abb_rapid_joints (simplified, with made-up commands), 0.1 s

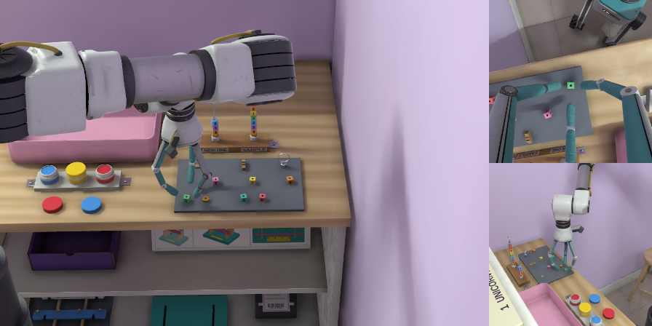R joints 80 30 -123 108 67 -58 0, 473 -85 40, 0 0 -100, 5 100 0, 40, tips 0 -25 200, 23 13 199, -24 14 200. Torso joints 500. Base. Camera -436 -1002 1231, 58 48 -66, 63 -78 -2
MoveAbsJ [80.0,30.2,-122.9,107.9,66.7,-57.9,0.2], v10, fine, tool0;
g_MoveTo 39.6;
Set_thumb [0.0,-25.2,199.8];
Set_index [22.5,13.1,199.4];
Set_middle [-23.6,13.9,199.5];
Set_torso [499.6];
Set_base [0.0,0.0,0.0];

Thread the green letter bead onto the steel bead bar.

MoveAbsJ [78.7,29.5,-123.3,106.4,65.8,-56.9,-0.9], v60, fine, tool0;
g_MoveTo 19.1;
Set_thumb [0.0,-15.5,199.8];
Set_index [12.9,7.5,199.4];
Set_middle [-13.3,7.7,199.5];
Set_base [0.1,0.0,0.0];
